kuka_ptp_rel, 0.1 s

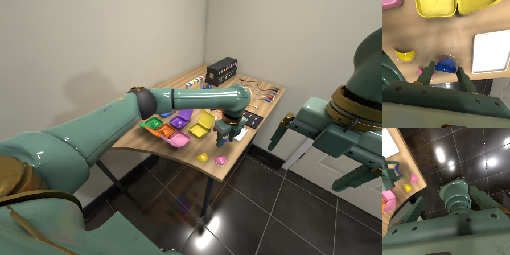R joints 135 26 -101 111 -94 101 -114, 428 -76 237, 0 0 -100, -28 -96 0, 110. L joints 90 23 -82 82 113 -110 154, 570 108 40, 0 -1 -100, 87 -49 0, 54. Torso joints 222. Camera 188 42 478, 61 37 -70, 52 -86 0

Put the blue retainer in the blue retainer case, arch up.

L: PTP_REL {A1 0.44, A2 0.98, A3 0.39, A4 0.43, A5 1.04, A6 -0.74, A7 -1.37}
L: GRIP(51.2)
